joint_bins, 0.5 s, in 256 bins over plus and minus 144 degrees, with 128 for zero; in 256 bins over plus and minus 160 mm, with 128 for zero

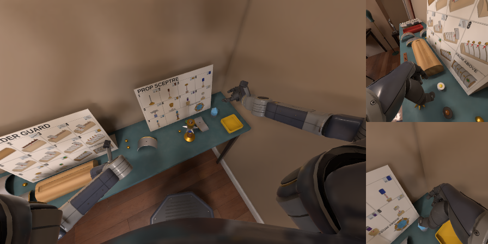R joints 66 75 -120 84 4 -20 143, 600 -308 994, 46 54 -71, 76 -64 0, 36, tips 15 11 124, 15 82 125, 6 43 74, -10 40 66, -21 39 60. L joints 96 36 -137 100 -14 -96 159, 332 336 863, 40 12 -91, 29 -96 0, 25, tips 15 -19 124, 15 -75 125, 6 -44 74, -10 -40 66, -21 -39 60. Torso joints 725. Base. Camera 101 -9 1572, 53 -7 -85, -12 -99 0

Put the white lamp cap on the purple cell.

128 128 128 128 128 128 128 96 128 128 128 128 128 128 128 128 128 128 128 128 128 128 128 125 125 133 121 127 132 127 67 128 128 128 128 128 128 128 128 128 128 128 128 128 128 128 128 128 128 128
